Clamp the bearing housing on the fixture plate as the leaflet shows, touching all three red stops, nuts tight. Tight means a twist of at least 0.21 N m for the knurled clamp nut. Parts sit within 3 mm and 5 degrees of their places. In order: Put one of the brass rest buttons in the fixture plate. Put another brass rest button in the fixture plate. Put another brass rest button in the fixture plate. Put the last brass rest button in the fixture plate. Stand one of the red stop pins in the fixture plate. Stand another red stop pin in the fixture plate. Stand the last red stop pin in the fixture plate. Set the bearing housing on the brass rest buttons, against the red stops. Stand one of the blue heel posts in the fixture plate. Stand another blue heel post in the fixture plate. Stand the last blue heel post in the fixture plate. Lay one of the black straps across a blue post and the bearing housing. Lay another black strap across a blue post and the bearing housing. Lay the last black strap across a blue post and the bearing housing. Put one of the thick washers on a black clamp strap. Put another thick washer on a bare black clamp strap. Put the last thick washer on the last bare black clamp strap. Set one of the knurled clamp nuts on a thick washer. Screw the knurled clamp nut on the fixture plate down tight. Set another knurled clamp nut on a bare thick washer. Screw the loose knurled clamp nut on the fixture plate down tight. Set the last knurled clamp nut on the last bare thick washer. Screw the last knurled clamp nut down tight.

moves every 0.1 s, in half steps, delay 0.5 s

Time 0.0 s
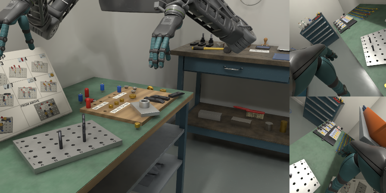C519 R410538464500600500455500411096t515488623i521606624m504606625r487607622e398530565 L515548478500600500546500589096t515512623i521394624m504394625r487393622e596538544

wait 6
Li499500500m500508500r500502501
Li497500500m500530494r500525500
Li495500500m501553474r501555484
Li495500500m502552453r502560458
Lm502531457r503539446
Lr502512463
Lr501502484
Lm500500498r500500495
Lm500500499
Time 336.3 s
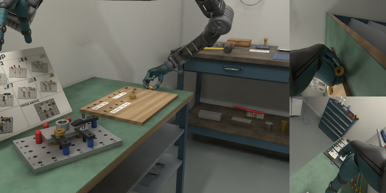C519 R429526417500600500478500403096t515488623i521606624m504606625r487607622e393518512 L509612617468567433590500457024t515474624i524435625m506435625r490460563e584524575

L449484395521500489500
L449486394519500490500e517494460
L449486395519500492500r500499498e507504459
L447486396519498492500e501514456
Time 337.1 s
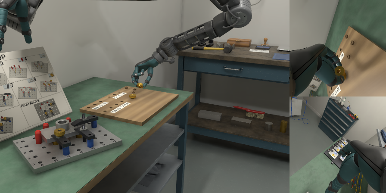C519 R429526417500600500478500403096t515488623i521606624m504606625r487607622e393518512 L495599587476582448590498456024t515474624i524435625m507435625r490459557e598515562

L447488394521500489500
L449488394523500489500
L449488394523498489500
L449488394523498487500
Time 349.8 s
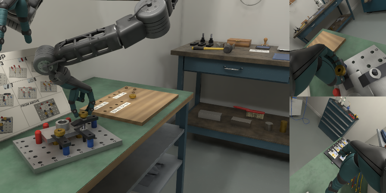C519 R429526417500600500478500403096t515488623i521606624m504606625r487607622e393518512 L448597490499600500431500428030t515476624i524430626m506431625r490458556e508517485

L502502500500386502500t500495500i500506500m500505500e609524531
L502502502498386502500
L500500502498392502500i500505500m500505500
L498498502500432502500i500501500m500501500
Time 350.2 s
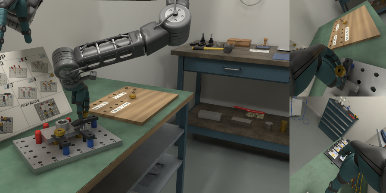C519 R429526417500600500478500402096t515488623i521606624m504606625r487607622e393518512 L448597490500600499517499401037t515479624i524426626m506427625r490458563e531524486

L498500502500484502500t500494499i499503499m500502499r500500499
L498500498500544500500t501487497i499505498m500504498r500500497
L498500500500590500500t501484496i499507498m500506498
L496498500500612502500t500486496r500500497
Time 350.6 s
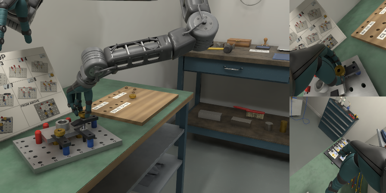C519 R429526417500600500478500402096t515488623i521606624m504606625r487607622e393518512 L448597490501600500578499437029t515476624i524431626m506431625r490459566e547528491

L496498500502616502500t500486496i499508498m500506498r500500497
L496498502502618500500
L496496502500618500500r500500497
L496496502500618500500t499487496r500499497
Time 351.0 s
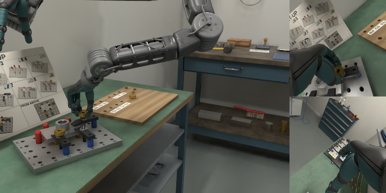C519 R429526417500600500478500402096t515488623i521606624m504606625r487607622e393518512 L449597490501600500577499436025t516473624i523433625m506433624r490459564e551528494

L496496500502618498500e399464494
L496496500502618498500r500499497
L498496500500610500500t499490498i499506499m500504499r500500499
L498496500500570500500t499497500i500502500m500502500
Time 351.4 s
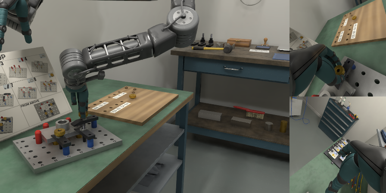C519 R429526417500600500478500403096t515488623i521606624m504606625r487607622e393518512 L448597490500600500505500400024t517473624i524433625m506434624r490459561e531524486

L498496500500518498500t500502500i500499500m500499500r500500502
L498496500500458498500t500503500i500497500m500497500
L498498500500412500500t500504499i500497499m500497499r500500501
L502502500500390500500t500503500
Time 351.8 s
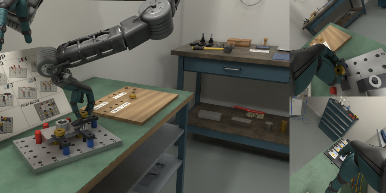C519 R429526417500600500478500403096t515488623i521606624m504606625r487607622e393518512 L448597490500600500430500428024t517472624i524433625m506434625r490458557e511518485

L504502500500386500500i500499500
L502502500498386500500t499502500m500498500r500501503
L502502500498384500500m500498501r500501505
L502502500500384500500t499502500i500499500m500498501r500501505
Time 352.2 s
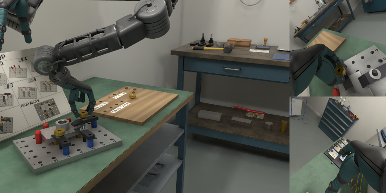C519 R429526417500600500478500403096t515488623i521606624m504606625r487607622e393518512 L448597490500600500431500428029t517475624i524430625m506431625r490458559e508517485

L502502500500386502500t499496501i500505500m500504501r500500505e607524533
L500502500498386502500t499496500r500500503
L500500502498394502500t499496500m500505500
L500500504500432502500t500498500i500501500m500501500
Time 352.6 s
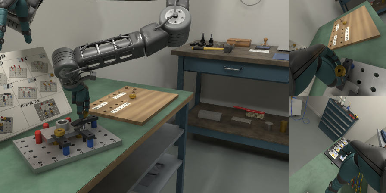C519 R429526417500600500478500402096t515488623i521606624m504606625r487607622e393518512 L448597490500600499506499400034t516478624i524428625m506429624r490459560e525523486

L500500502500474502500t501493499i499503500m500503499r500500499
Lt502487497i499505499m500505498r500500497
L498500500t502484496i499506498m500507497
Lt501484496i499508498m500507498r500500497
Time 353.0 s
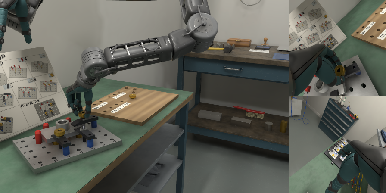C519 R429526417500600500478500402096t515488623i521606624m504606625r487607622e393518512 L448597490501600500578500437029t515476624i524432625m506432626r490460566e547529493

Lr500500497
L498500502500510500500
L498500502500550500500m500505498r500500497
L498500500500590498500t500488498i499505499m500503499r500499497
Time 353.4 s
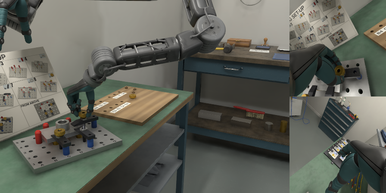C519 R429526417500600500478500403096t515488623i521606624m504606625r487607622e393518512 L448597490500600500589500455025t515474624i524433625m506434625r490460564e554531497

L498500500500610500500t500492498i500503499m500502499
L498498500502616500500r500499497
L498498500502616500500i499503499r500499498
L498498500502616498500
L498498502500616498500t500489498i499506499m500504499
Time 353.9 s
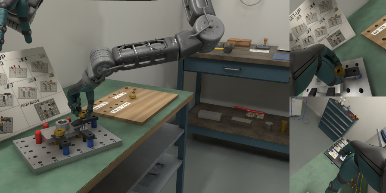C519 R429526417500600500478500403096t515488623i521606624m504606625r487607622e393518512 L448597490500600500576500435024t515474624i524434625m506435625r490459560e547528492

L498498500500616500500t500486497i499507498m500506498r500499500
L498498500500616500500t499485496i499508498e415466496
L498498500500608498500t499490497i499506498m500505498
L498498498500568498500t500497499i500502499m500502499
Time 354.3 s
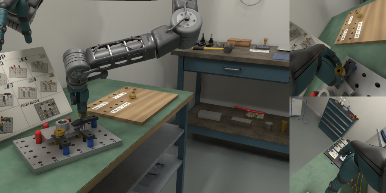C519 R429526417500600500478500403096t515488623i521606624m504606625r487607622e393518512 L448597490499600500505500400025t515474624i524433625m506434625r490458557e526523486

L498498498500518498500t500502500i500499500m500499500r500501500
L500498498498458500500t500504500i500497500m500497500
L500498500498410500500t500506500i500496500m500495500
L502500500498388500500t500505500
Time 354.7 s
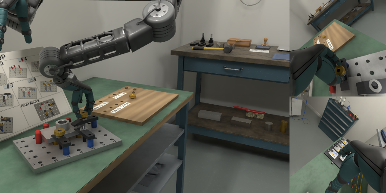C519 R429526417500600500478500403096t515488623i521606624m504606625r487607622e393518512 L448597490499600501437500422024t516473624i524433625m506434625r490457556e512518485

L502502500500386500500r500500501e587528499
L502502500500386500500r500501505
L502502500500384500500m500499500
L502502500500384502500t499500500r500501506
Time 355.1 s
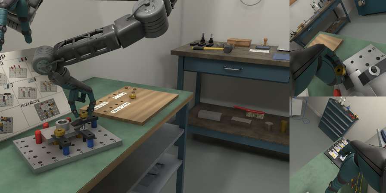C519 R429526417500600500478500403096t515488623i521606624m504606625r487607622e393518512 L448597490500600500425500434028t516474624i524430626m506432625r490458556e508517485

L502502500498386502500t499496500i500505500m500505500r500501506
L502502500498386500500m500505500
L500502502498394500500t500496500i499505500m500505500
L500500502500434502500t500497500m500503500
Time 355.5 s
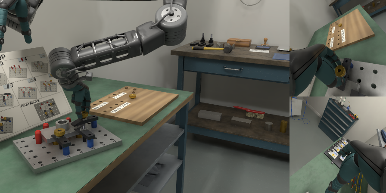C519 R429526417500600500478500403096t515488623i521606624m504606625r487607622e393518512 L448597490500600500496500400036t516479624i524427625m506428625r490458558e525523486

L500500502500484502500e515498504
L498500500500544502500t501492498i500504499m500504498r500500498
L498500500500588500500t502486496i499507498m500506497r500500497
L496500500500612500500t501486496m500506497
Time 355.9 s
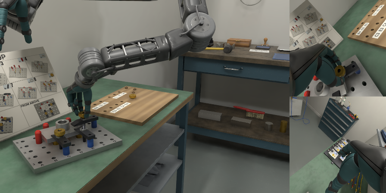C519 R429526417500600500478500402096t515488623i521606624m504606625r487607622e393518512 L448597490501600500571499430030t515477624i524431625m506431625r490460566e547529493

L496498500500616500500t500486497i499508498m500507498r500500497
L498498500502616500500r500500497
L498498500502616500500t499486497
L498498500500618500500m500506498r500500497
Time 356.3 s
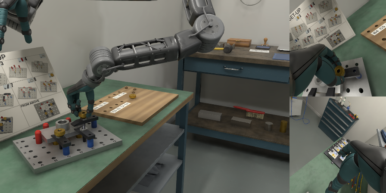C519 R429526417500600500478500403096t515488623i521606624m504606625r487607622e393518512 L448597490500600500582500443027t515475624i523433625m506433625r490460566e551529495

L498498500500618498500
L498496500500616498500t498487497r500499497e413466497
L498496498500608498500t498491498i499506499m500505499
L498496498500568498500t499497499i500502499m500502499r500500501
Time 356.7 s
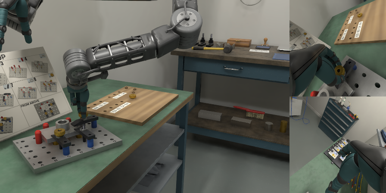C519 R429526417500600500478500403096t515488623i521606624m504606625r487607622e393518512 L448597490499600500505500400025t516474624i524433625m506434625r490460561e526523486

L498498498498518500500t501501500i500499500m500499500
L498498498498458500500t501504500i500497500m500497500
L500498498498412500500t501505500i500496500m500496499
L500502500500388500500e572526497
